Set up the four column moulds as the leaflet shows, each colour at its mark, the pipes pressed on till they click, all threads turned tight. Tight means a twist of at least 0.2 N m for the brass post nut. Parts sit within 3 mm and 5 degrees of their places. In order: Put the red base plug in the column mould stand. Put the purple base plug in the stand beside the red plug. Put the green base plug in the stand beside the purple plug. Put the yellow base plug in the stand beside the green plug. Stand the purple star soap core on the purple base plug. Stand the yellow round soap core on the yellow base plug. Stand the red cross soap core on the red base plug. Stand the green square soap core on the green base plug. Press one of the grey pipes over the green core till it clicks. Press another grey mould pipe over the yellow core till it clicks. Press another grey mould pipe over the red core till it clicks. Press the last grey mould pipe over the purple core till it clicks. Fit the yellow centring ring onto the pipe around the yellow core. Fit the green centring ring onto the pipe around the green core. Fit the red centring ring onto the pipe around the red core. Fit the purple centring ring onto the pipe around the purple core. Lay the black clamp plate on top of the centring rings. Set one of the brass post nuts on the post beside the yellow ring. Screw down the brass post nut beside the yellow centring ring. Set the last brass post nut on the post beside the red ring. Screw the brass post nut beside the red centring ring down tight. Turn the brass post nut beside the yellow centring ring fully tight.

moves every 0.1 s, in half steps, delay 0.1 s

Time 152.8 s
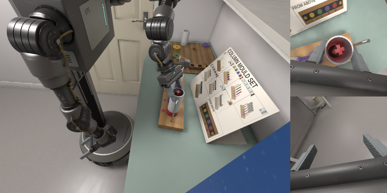C546 R404722341419537455469539587110e425640348 L540613361543582462434500425054e529527438

L500510500
L499510499
L499512501
L499510501
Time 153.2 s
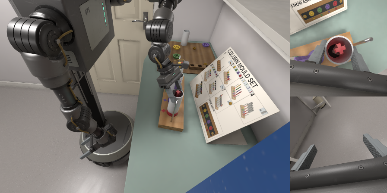C546 R404722341419537455469539587110e425640348 L540615361543582462434500425054e529529437

L500510500
L500510500
L500512500
L500512500
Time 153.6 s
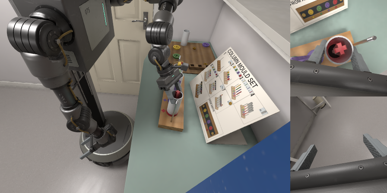C546 R404722341419537455469539587110e425640348 L540618361543582462434500425054e529531437

L500510500
L499514501
L500518500500500500500
L500522500
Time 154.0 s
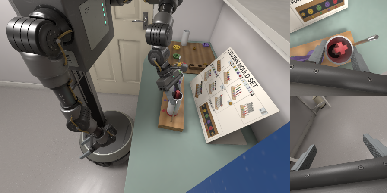C546 R404722341419537455469539587110e425640348 L540618361544581462434500425054e529531437

L500528500
L501532499
L503536500
L504540498
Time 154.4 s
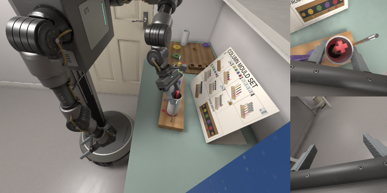C546 R403722341419537455469539587110e425640348 L540619361545581462434500425054e529532437

L506504497500500500500
L503504497501500501500
hold
hold
